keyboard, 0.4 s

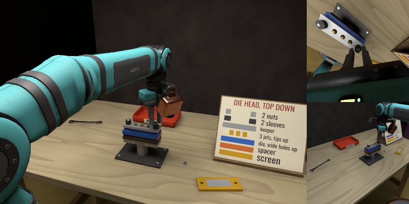R 8 360 707, 0 100 0, 85 0 53, 22. Base. Camera 519, 0 38 93, 100 0 0

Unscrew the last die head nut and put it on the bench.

> x22
